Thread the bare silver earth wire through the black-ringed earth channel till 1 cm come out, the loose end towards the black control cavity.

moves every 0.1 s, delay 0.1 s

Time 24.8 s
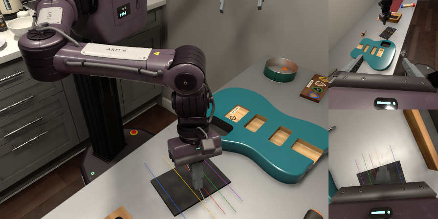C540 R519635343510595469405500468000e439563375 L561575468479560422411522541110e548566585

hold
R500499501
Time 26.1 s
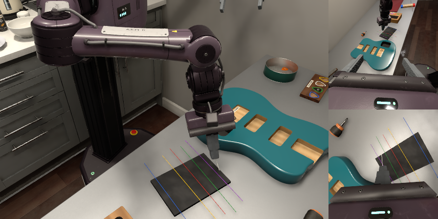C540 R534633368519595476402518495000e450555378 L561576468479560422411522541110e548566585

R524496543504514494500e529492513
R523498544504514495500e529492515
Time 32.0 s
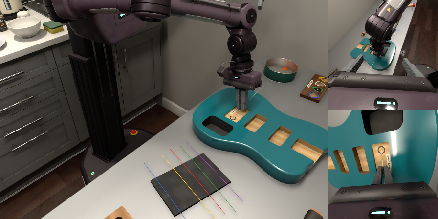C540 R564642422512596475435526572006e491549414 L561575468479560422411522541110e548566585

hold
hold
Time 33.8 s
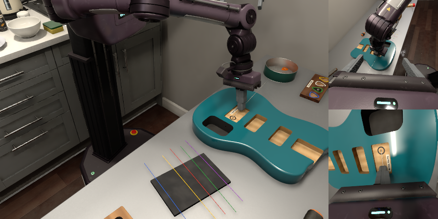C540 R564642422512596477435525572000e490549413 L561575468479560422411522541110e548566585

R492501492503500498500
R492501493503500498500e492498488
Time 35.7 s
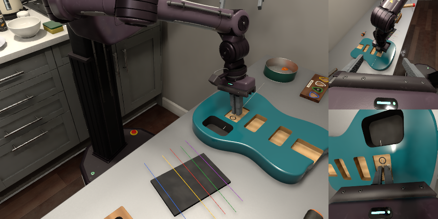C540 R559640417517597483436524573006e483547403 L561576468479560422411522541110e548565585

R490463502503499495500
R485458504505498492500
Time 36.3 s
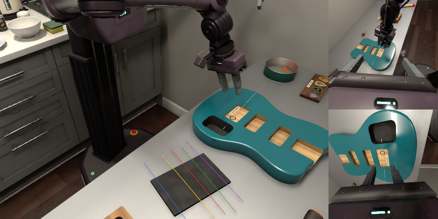C540 R552621419533594492437528572040e468538391 L561575468479560422411522541110e548565585

R500500501
hold
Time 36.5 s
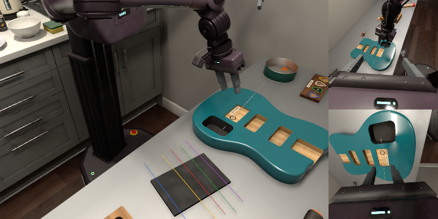C540 R552621419534594493437528572040e466538389 L561575468479560422411522541110e548565585

hold
hold
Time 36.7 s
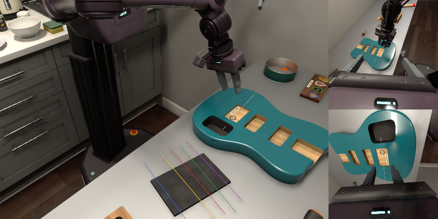C540 R552621420533594493437528572040e466538389 L562576468479560422411522541110e548565585

hold
R497499499
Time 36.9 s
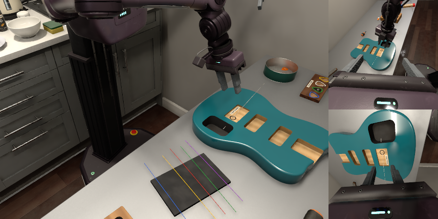C540 R552621420533594493437528572040e466538389 L561575468479560422411522541110e548565585

hold
hold
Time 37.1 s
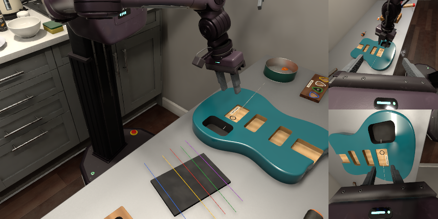C540 R552621420533594493437528572040e466538389 L561575468479560422411522541110e548565585

hold
hold
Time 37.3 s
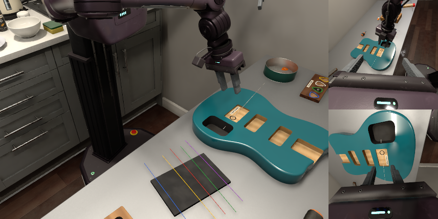C540 R552621420533594493437528572040e466538389 L561575468479560422411522541110e548565585

hold
hold
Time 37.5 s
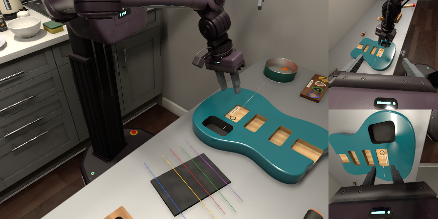C540 R552621420533594493437528572040e466538389 L561575468479560422411522541110e548565585

hold
hold
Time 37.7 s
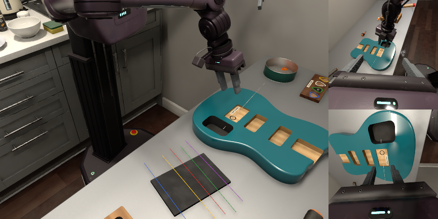C540 R552621420533594493437528572040e466538389 L561575468479560422411522541110e548565585

hold
hold
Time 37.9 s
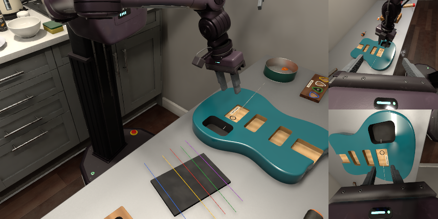C540 R552621420533594493437528572040e466538389 L561575468479560422411522541110e548565585

done
